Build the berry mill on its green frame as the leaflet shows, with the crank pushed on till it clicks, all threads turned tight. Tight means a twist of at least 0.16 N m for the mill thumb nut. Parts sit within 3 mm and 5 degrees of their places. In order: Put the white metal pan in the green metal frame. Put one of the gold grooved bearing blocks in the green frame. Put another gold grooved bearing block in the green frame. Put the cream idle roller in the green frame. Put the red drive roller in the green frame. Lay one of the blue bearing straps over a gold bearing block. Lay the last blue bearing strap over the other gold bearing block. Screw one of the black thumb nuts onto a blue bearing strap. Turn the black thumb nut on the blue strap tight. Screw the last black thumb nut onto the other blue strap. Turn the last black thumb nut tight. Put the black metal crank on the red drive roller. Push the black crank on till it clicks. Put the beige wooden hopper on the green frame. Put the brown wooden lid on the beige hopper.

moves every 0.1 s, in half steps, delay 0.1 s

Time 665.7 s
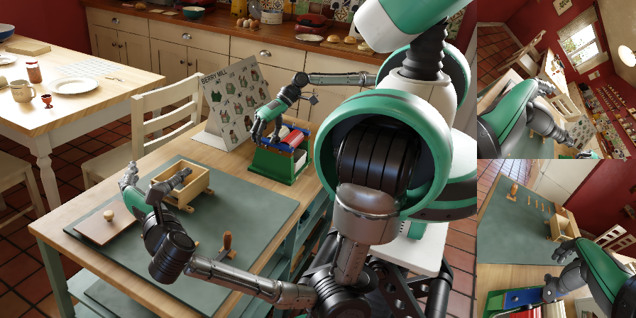C532 R530647520492600495414490449033t521526624i524574626m506573625r490540566l478539560e636593530 L465605407523492597596488476096t515512623i521394624m504394625r487393622l472396602e555644365

R505500530t495496500
R514500525t497494500
R526500517t498494501
R530500507t500494501
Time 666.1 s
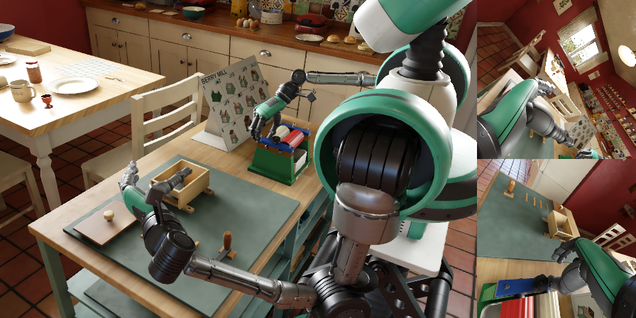C532 R530647525492600495414490449033t513525623i524574626m506573625r490540566l478539560e635593530 L465605407523492597596488476096t515512623i521394624m504394625r487393622l472396602e555644365

R530500495t501495501
R525500486t503496501
R517500486t506497501
Rt507499500
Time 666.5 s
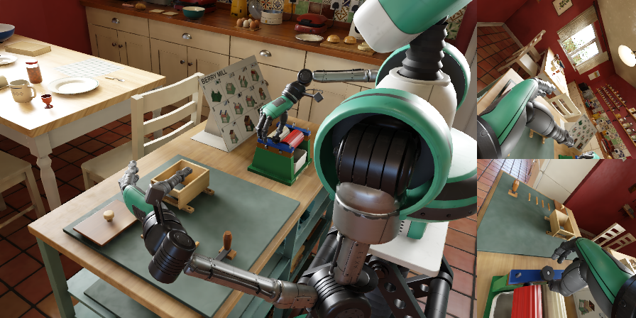C532 R536647526492600496414490449040t509518624i524574626m506573625r490540566l478539560e640587530 L465605407523492597596488476096t515512623i521394624m504394625r487393622l472396602e554644365

Rt508502500
R499498496t507504500
Rt506505500
Rt505506500
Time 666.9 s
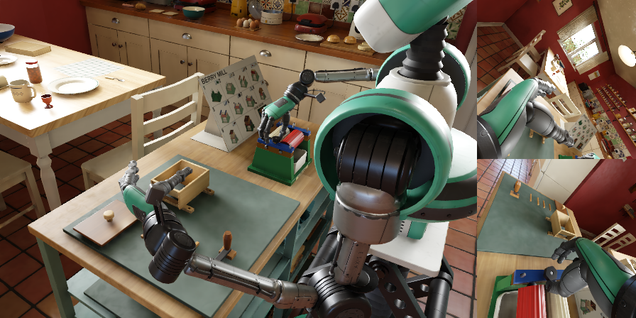C532 R537647525492600495414491449043t514515625i524574626m506573625r490540566l478539560e641586530 L465605407523492597596488476096t515512623i521394624m504394625r487393622l472396602e555644365

Rt505507500
Rt504508499
Rt504509499
Rt504510499
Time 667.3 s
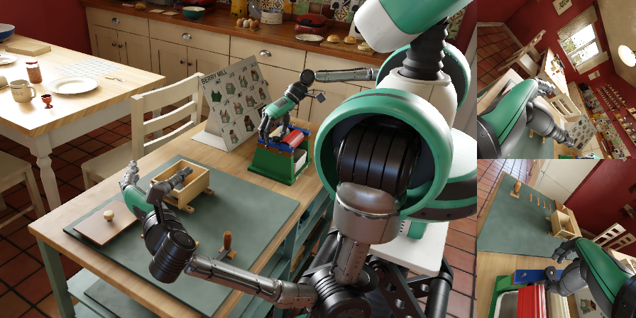C532 R537647525492600495414491449043t516515625i524574626m506573625r490540566l478539560e641586530 L465605407523492597596488476096t515512623i521394624m504394625r487393622l472396602e555644365

R498498487t503511499
R498498476
R493498468t503512498
R484498465t503514498
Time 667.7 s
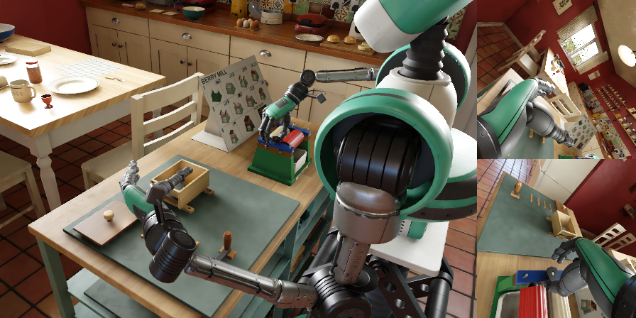C532 R537647524492600496414491449043t516515625i524574626m506573625r490540566l478539560e642585530 L465605407523492597596488476096t515512623i521394624m504394625r487393622l472396602e555644365

R473498473t500515498
R466498486t497513498
R467500502t495507499e476528502
R473500510t496499500
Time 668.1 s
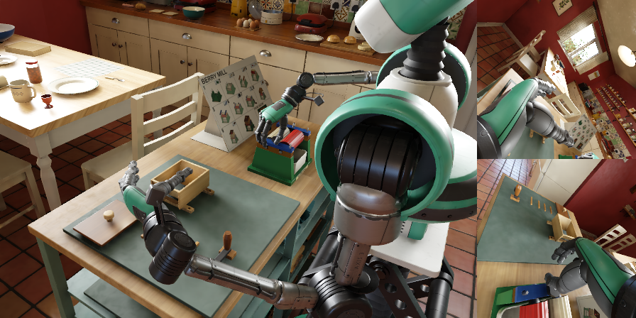C532 R533647519492600495414491449030t520528623i524574626m506573625r490540566l478539560e639590530 L465605407523492597596488476096t515512623i521394624m504394625r487393622l472396602e555644365

R480498520t497492502
R488498524t498491502
R500500525t499493501
R510500527t499493501
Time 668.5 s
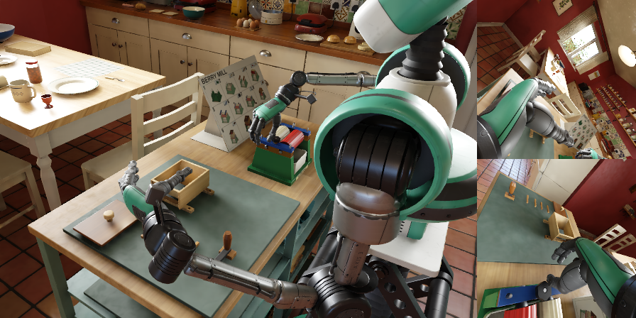C532 R529647523492600495414490449033t516526624i524574626m506573625r490540566l478539560e635594530 L465605407523492597596488476096t515512623i521394624m504394625r487393622l472396602e554644365

R521500521
R530502512t500492501
R533502498t501493500
R530500487t503493500
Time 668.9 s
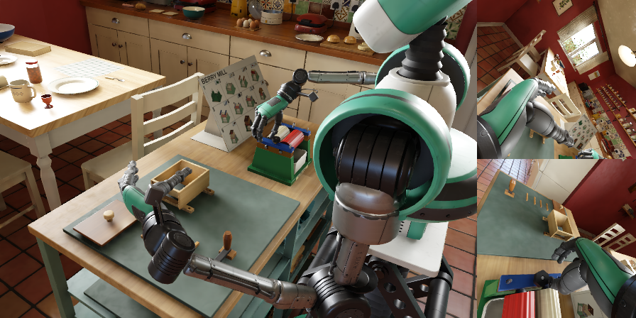C532 R532647526492600495414490449036t512522624i524574626m506573625r490540566l478539560e637591530 L465605407523492597596488476096t515512623i521394624m504394625r487393622l472396602e554644365

R522500477t505495500
R514500469t507499500
R501500467t508503500
R490500468t508507500
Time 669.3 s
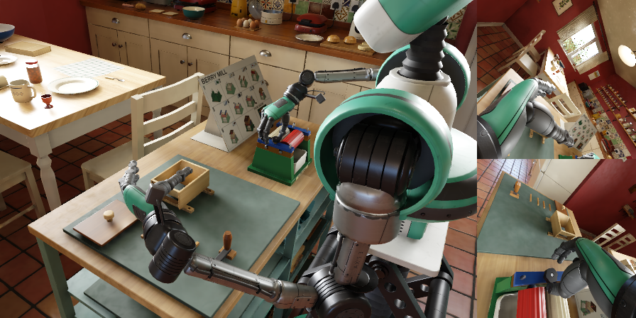C532 R537647523492600496414491449048t512510624i524574626m506573625r490540566l478539560e641586530 L465605407523492597596488476096t515512623i521394624m504394625r487393622l472396602e554644365

R478500473t506511500
R470498482t502514500
R467498496t499515499
R469500512t495513499
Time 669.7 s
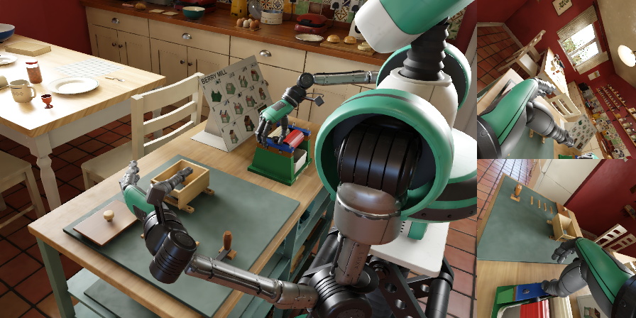C532 R533647518492600495414491449042t523517625i524574626m506573625r490540566l478539560e638591530 L465605407523492597596488476096t515512623i521394624m504394625r487393622l472396602e555644365

R478500523t493508499
R489502528t493502500
R500500528t495499500
R512500525t498495501
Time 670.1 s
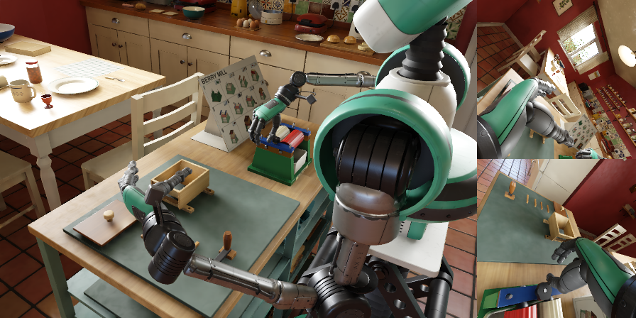C532 R529647522492600495414490449031t516527624i524574626m506573625r490540566l478539560e635594530 L465605407523492597596488476096t515512623i521394624m504394625r487393622l472396602e554644365

R520498517t500494501
R527500510t501493501
R528500500t502493501
R530500490t504492501
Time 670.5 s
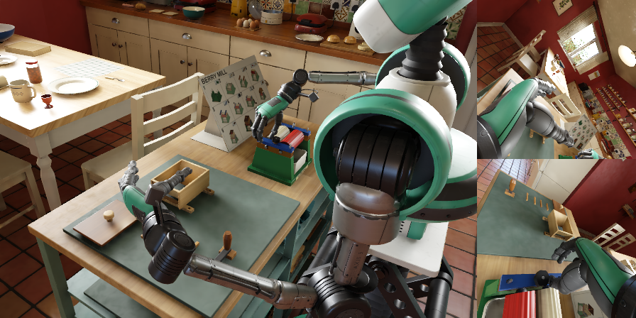C532 R532647526491600495414490449033t512525624i524574626m506573625r490540566l478539560e637592530 L465605407523492597596488476096t515512623i521394624m504394625r487393622l472396602e554644365

R524500476t506493501
R515500467t508497500
R501500465t509501500
R488500466t508506500
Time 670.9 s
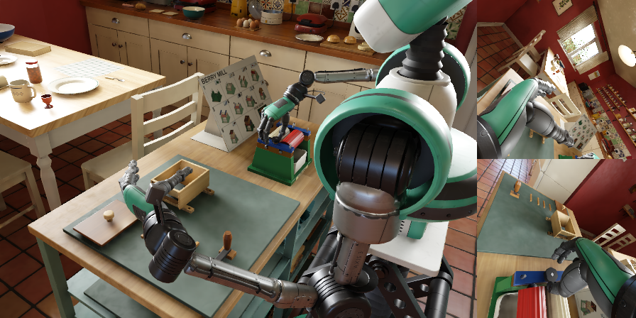C532 R537647523492600496414491449047t512511625i524574626m506573625r490540566l478539560e641586530 L465605407523492597596488476096t515512623i521394624m504394625r487393622l472396602e554644365

R478500471t509510500
R470500479t507516500
R467498496t501517499
R468500510t496514499
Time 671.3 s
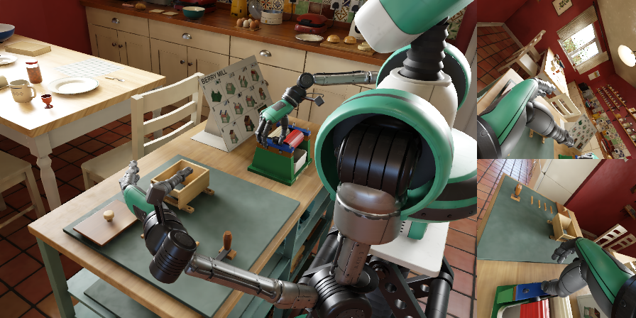C532 R534647519492600495414491449045t523513625i524574626m506573625r490540566l478539560e639590530 L465605407523492597596488476096t515512623i521394624m504394625r487393622l472396602e555644365

R476500521t494509499
R486500528t493503499
R500500528t495500500
R512498525t495497500
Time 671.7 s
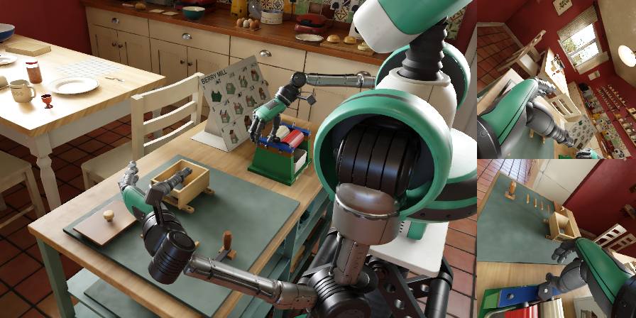C532 R529648522492600495414491449030t518528623i524574626m506573625r490540566l478539560e635595530 L465605407523492597596488476096t515512623i521394624m504394625r487393622l472396602e554644365

R519498518t498494501
R526500511t499491501
R528502500t501491501
R530502490t502490501
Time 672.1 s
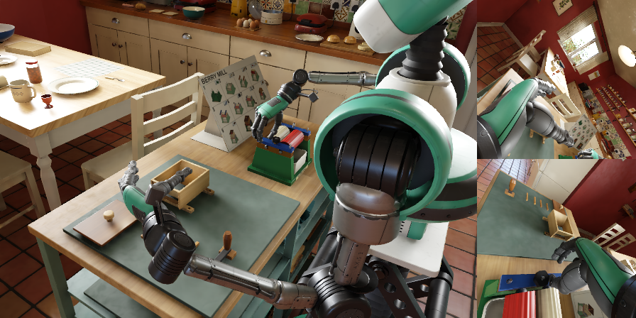C532 R532647526491600495414490449031t512527623i524574626m506573625r490540566l478539560e637592530 L465605407523492597596488476096t515512623i521394624m504394625r487393622l472396602e554644365

R524500484t505492502
Rt508495501
Rt509499501
Rt507503500
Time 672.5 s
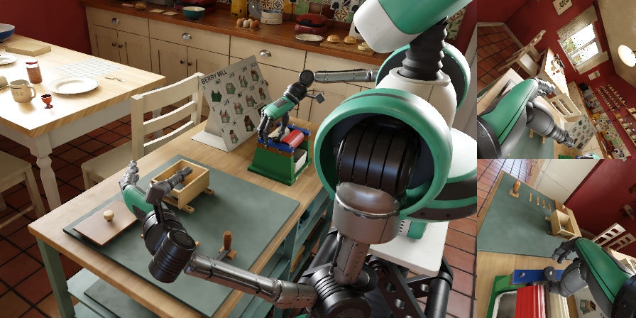C532 R536647525492600496414490449044t512514625i524574626m506573625r490540566l478539560e641587530 L465605407523492597596488476096t515512623i521394624m504394625r487393622l472396602e554644365

R499500496t505505500
R500500489t504507500
R503500477t503508500
R497500469t503510499
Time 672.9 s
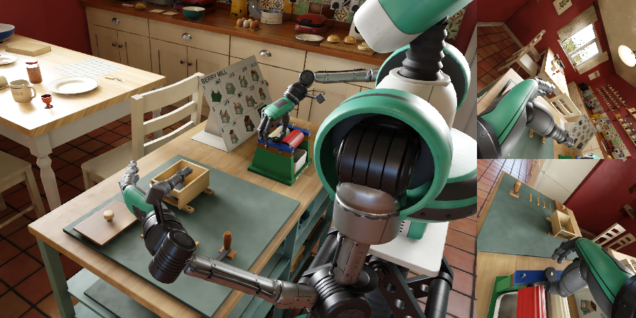C532 R536647525492600496414491449046t516513625i524574626m506573625r490540566l478539560e641587530 L465605407523492597596488476096t515512623i521394624m504394625r487393622l472396602e554644365

R488500466t505512499
R478500471t508516499
R471502478t510521499
R466502486t511528498
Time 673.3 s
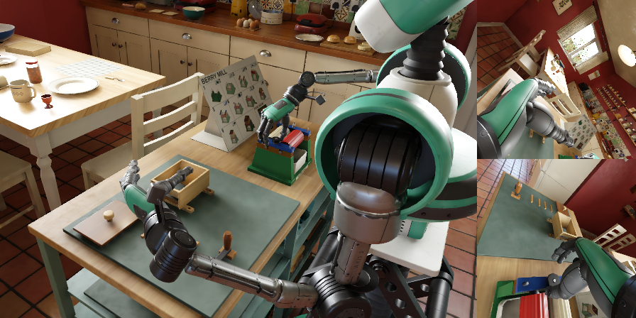C532 R535647521492600496414492449057t510502624i524574626m506573625r490540566l478539560e639590530 L466605407523492597596488476096t515512623i521394624m504394625r487393622l472396602e554644365

R465502493t511535498
R467502502t509541496
R472502509t505546495
R482502516t501549493
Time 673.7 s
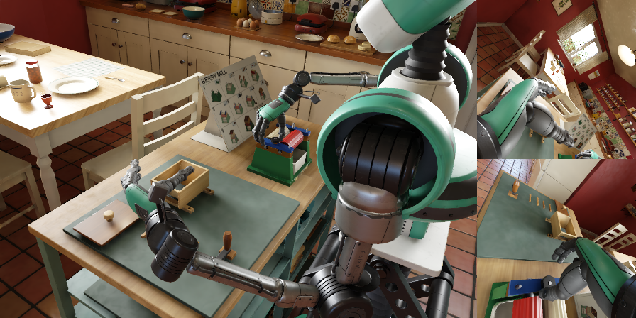C532 R532647522493600496414492449060t521498624i524574626m506573625r490540566l478539560e636594530 L466604407523492597596489476096t515512623i521394624m504394625r487393622l472396602e555644365

R492500517t498551491
R500500511t496548490
R511500500t501537490
R523498491t503512496
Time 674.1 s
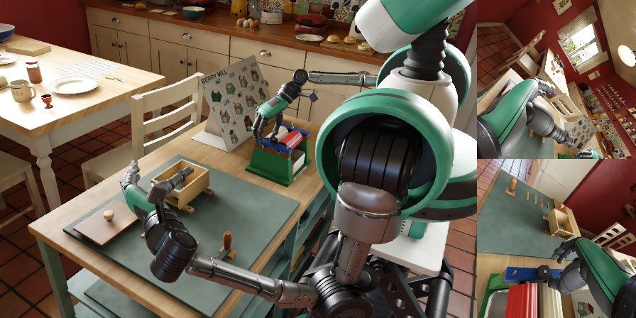C532 R531648527492600496414491449023t515535621i524574626m506573625r490540566l478539560e636594530 L465605407523492597596488476096t515512623i521394624m504394625r487393622l472396602e555644365

R527498487t499496502
R524498479t500487505
R519498471t504479508
R512498467t507473509
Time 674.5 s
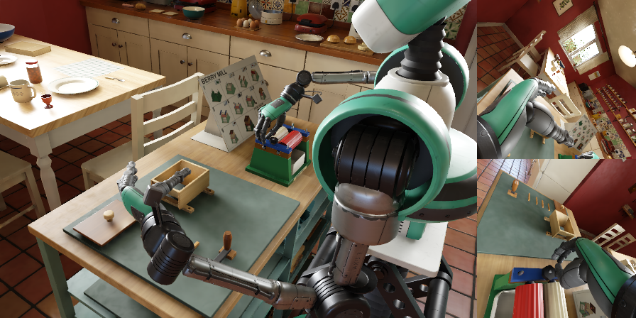C532 R534648525491600496414490449007t511551615i524574626m506573625r490540566l478539560e640589530 L464605407523492597596488476096t515512623i521394624m504394625r487393622l472396602e554644365

R501500470t509470509
R491504477t511469507
R483506489t511469505
R480510500t508470503
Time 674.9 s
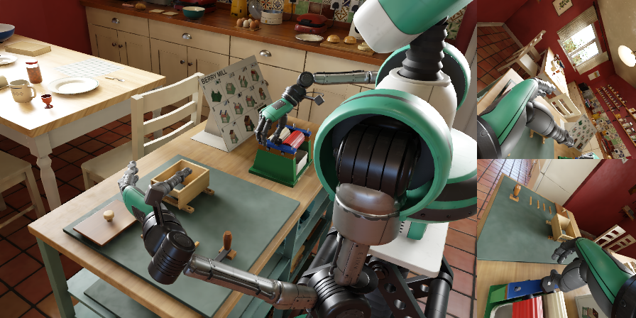C532 R534646519491599495414490449023t515535621i524574626m506573625r490540566l478539560e640590530 L465605407523492597596488476096t515512623i521394624m504394625r487393622l472396602e554644365

R480512512t506473502
R488512521t502476501
R495510528t498478501
R506510534t495479500
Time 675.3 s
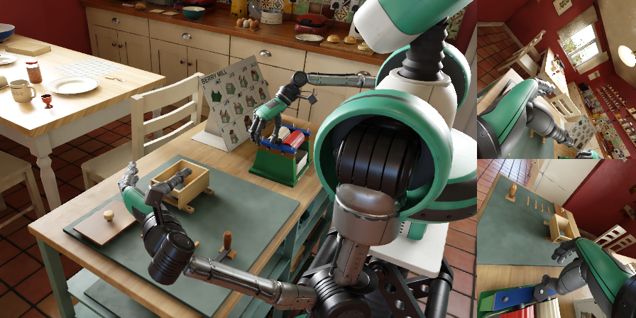C532 R529646520492600495414490449038t525521624i524574626m506573625r490540566l478539560e635595530 L465605406523492597596488476096t515512623i521394624m504394625r487393622l472396602e555644365

R516510532t493480500e509486503
R526506522t495486499
R527500512t494496500
R523500508t492496500
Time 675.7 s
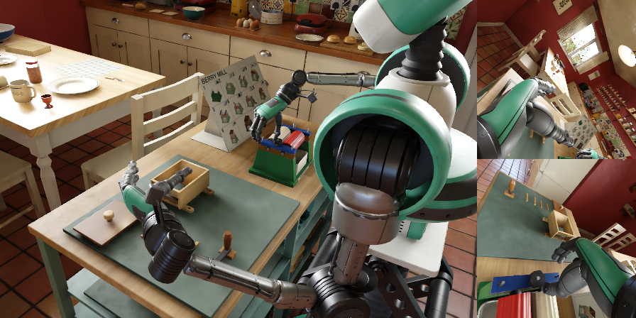C532 R531647525491600495414490450047t520512625i524574626m506573625r490540566l478539560e637592530 L465605407523492597596488476096t515512623i521394624m504394625r487393622l472396602e554644365

Rt493494500
Rt493494500
Rt494494500
Rt493494500
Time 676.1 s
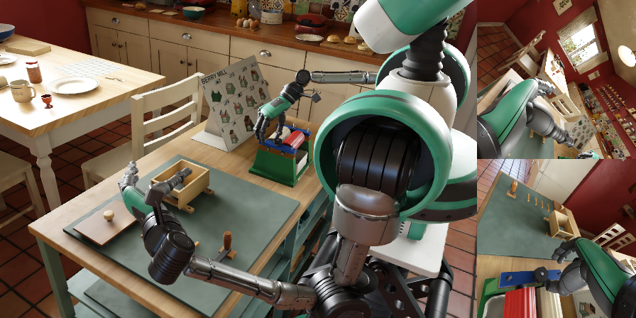C532 R533647525491600495414490450042t517516625i524574626m506573625r490540566l478539560e638591530 L465605407523492597596488476096t515512623i521394624m504394625r487393622l472396602e554644365

Rt493492500i500501500m500502501
R509502506t493492500
R517502505500496500500
R521500504501494499500t494492500
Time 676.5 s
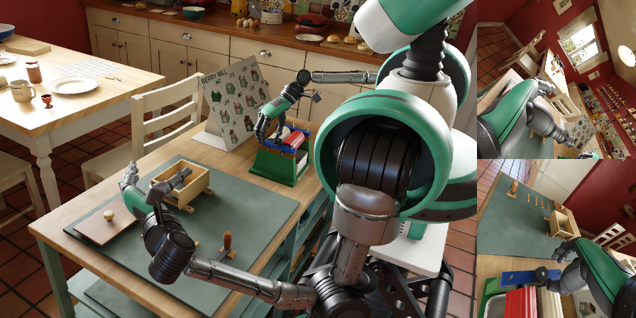C532 R535647526492600495414490449045t513515625i524574626m506575626r490540566l478539560e640589530 L465605407523492597596488476096t515512623i521394624m504394625r487393622l472396602e554644365

R523500497503494497500t501503500
R518500490506498494500t504507500
R514502486507502490500t505507500
R510502487506506489500
